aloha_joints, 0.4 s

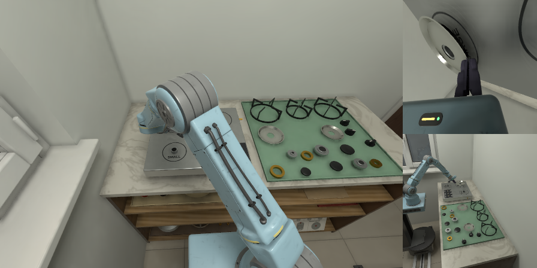R joints -39 44 -2 96 -74 37 8, 610 303 958, 60 -17 -78, -75 21 -62, 1. Torso joints 554. Base. Camera 20 180 1542, 68 -4 -73, -5 -100 0
[-0.681, 0.769, -0.035, 1.671, -1.297, 0.647, 0.141, 0.02, 0.554, 0.000, 0.000, 0.000]

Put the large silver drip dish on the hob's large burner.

[-0.696, 0.790, -0.055, 1.681, -1.323, 0.624, 0.197, 0.00, 0.555, 0.000, 0.000, 0.000]
